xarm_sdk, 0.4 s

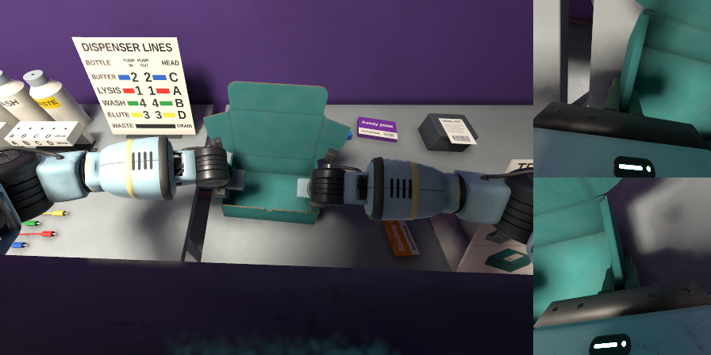R 489 -122 27, 49 -5 -87, -6 -100 2, 10. L 495 123 28, 37 -2 -93, -6 -100 -1, 9. Base. Head 2 56. Camera 144 3 591, 57 2 -82, 4 -100 0
right.set_servo_cartesian([488.7, -121.9, 26.8, 178.4, -29.2, -2.4])
right.set_gripper_position(76)
left.set_servo_cartesian([495.1, 123.4, 28.1, -179.6, -21.6, -3.6])
left.set_gripper_position(70)
base.move(0.0, 0.0, 0.0)
head.move(2.1, 55.7)

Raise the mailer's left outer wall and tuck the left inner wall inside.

right.set_servo_cartesian([488.5, -123.6, 13.7, 177.2, -30.6, -1.6])
right.set_gripper_position(63)
left.set_servo_cartesian([504.0, 124.9, 13.5, -176.9, -30.6, -3.5])
left.set_gripper_position(64)
base.move(-0.1, 0.0, 0.0)
